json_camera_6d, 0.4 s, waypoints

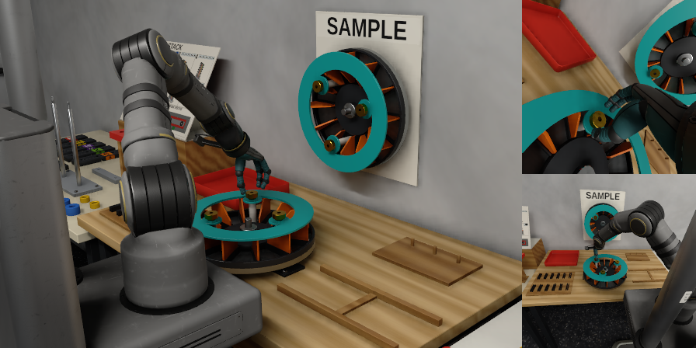R -22 30 1515, 4 95 31, 70 -25 67, 43, tips 13 11 104, 18 67 105, 3 67 105. Base. Camera 1430, -4 -95 -31
{"arm": {"position": [-0.022, 0.030, 1.515], "rotation": [-0.715, -0.185, 0.674, 0.698, -0.251, 0.671], "gripper": 0.043, "thumb": [0.013, 0.011, 0.104], "index": [0.018, 0.067, 0.105], "middle": [0.003, 0.067, 0.105]}, "base": [0.000, 0.000, 0.000]}

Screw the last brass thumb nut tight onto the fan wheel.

{"arm": {"position": [-0.021, 0.042, 1.519], "rotation": [-0.724, -0.186, 0.664, 0.689, -0.254, 0.679], "gripper": 0.043, "thumb": [0.013, 0.012, 0.104], "index": [0.018, 0.067, 0.105], "middle": [0.003, 0.067, 0.105]}, "base": [0.000, 0.000, 0.000]}
